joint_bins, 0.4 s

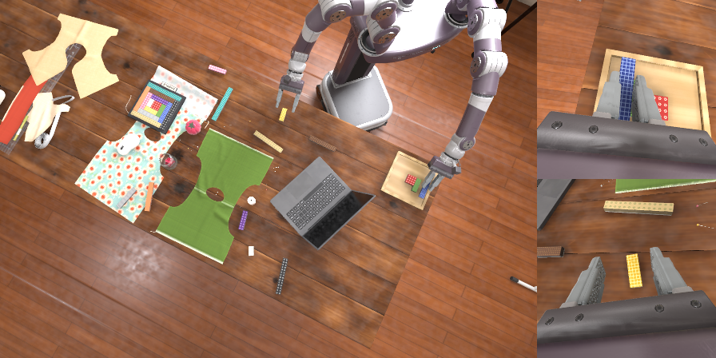R joints 97 23 45 101 -70 -47 -166, 167 -600 927, 63 -46 -62, -59 -81 0, 62. L joints -23 72 4 55 96 18 70, 684 -147 915, 56 -56 -61, -71 -70 0, 20. Torso joints 728. Base. Camera 629 -826 2226, -14 4 -99, 32 95 -1

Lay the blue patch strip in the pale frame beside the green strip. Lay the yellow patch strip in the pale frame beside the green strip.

127 138 130 119 132 127 125 107 128 143 126 115 128 128 128 0 128 128 128 128
